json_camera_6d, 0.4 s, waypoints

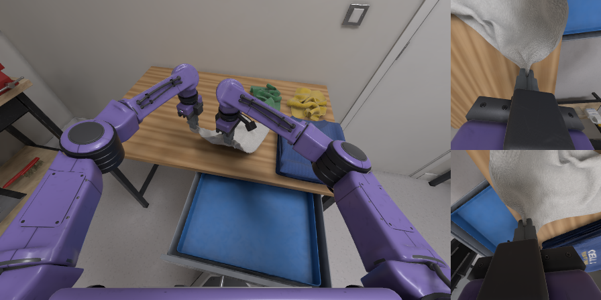R 13 -39 691, 0 60 80, 51 -69 52, 5. L -128 -103 747, 1 61 79, -48 69 -53, 5. Base. Head 0 52. Camera 1488, 0 -62 -79
{"right": {"position": [0.013, -0.039, 0.691], "rotation": [-0.861, -0.405, 0.306, 0.508, -0.688, 0.518], "gripper": 0.005}, "left": {"position": [-0.128, -0.103, 0.747], "rotation": [0.875, 0.380, -0.301, -0.485, 0.694, -0.532], "gripper": 0.005}, "base": [0.000, 0.000, 0.000], "head": [0.000, 0.906]}

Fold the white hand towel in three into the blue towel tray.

{"right": {"position": [0.052, -0.087, 0.621], "rotation": [-0.935, -0.280, 0.217, 0.354, -0.767, 0.535], "gripper": 0.000}, "left": {"position": [-0.104, -0.133, 0.664], "rotation": [0.936, 0.275, -0.219, -0.351, 0.770, -0.533], "gripper": 0.000}, "base": [0.000, 0.000, 0.000], "head": [0.001, 0.905]}
